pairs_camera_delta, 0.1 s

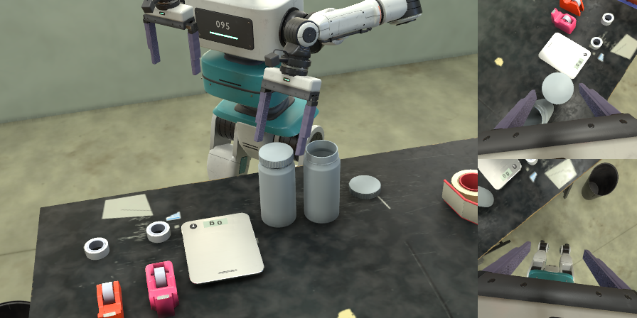R -168 -253 1802, 7 82 57, -82 -28 50, 128. L 94 -37 1579, -18 95 26, -80 -29 52, 104. Camera 1087, -7 -82 -57

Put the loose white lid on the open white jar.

R: position x=+0 y=+0 z=+0 | L: position x=+33 y=-33 z=-2 rotation rx=+2.0 ry=-0.6 rz=-2.1 grip=+6
